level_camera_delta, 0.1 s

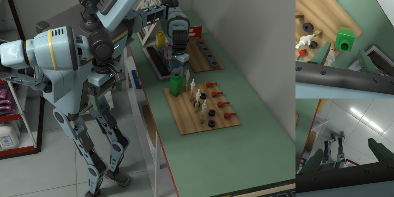R -140 662 747, 0 100 0, -56 0 -83, 110. L 152 929 1254, 0 100 0, -68 0 73, 67. Base. Camera 1091, 0 67 75, 100 0 0

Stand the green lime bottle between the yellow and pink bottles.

R500500500 L500526500500500500500
